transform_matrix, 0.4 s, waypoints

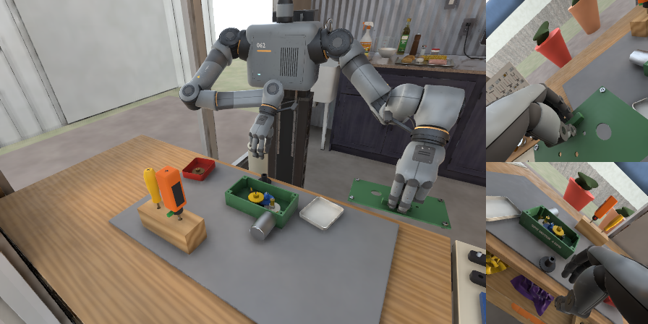R 383 37 87, -1 0 -100, 99 -17 -1, 34, tips 17 22 124, 26 72 125, 6 72 125, -13 40 67. L 614 445 164, 0 0 -100, -99 16 0, 6, tips 18 -37 124, 25 -60 124, 6 -58 124, -13 -38 60. Camera 1143 325 548, -76 -38 -53, -42 91 -4
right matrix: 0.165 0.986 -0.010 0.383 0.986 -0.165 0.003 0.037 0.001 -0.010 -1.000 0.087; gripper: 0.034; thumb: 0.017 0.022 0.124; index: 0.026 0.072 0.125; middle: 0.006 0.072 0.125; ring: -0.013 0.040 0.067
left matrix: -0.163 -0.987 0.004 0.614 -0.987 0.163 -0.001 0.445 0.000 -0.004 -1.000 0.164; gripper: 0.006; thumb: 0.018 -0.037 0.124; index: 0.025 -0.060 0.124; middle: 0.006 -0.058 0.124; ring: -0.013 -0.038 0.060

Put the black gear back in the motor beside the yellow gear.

right matrix: 0.164 0.986 -0.010 0.459 0.986 -0.164 0.004 0.070 0.002 -0.011 -1.000 0.085; index: 0.026 0.072 0.124
left matrix: -0.163 -0.987 0.002 0.615 -0.987 0.163 -0.001 0.446 0.001 -0.002 -1.000 0.164; gripper: 0.000; thumb: 0.022 -0.066 0.110; index: 0.024 -0.046 0.118; middle: 0.006 -0.044 0.117; ring: -0.013 -0.038 0.059
